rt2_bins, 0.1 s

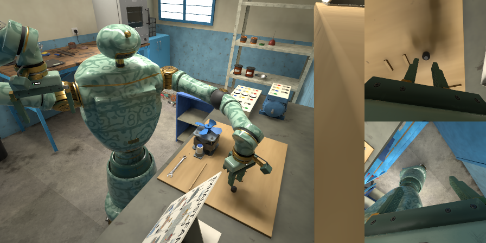R 319 -278 315, 0 0 -100, 0 -100 0, 110. L 654 228 65, -1 1 -100, -1 -100 -1, 32. Base. Camera 946 -193 633, -71 44 -56, 51 86 3

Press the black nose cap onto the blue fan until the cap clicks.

0 128 128 128 128 128 128 0 128 128 127 128 128 128 181 128 128 128
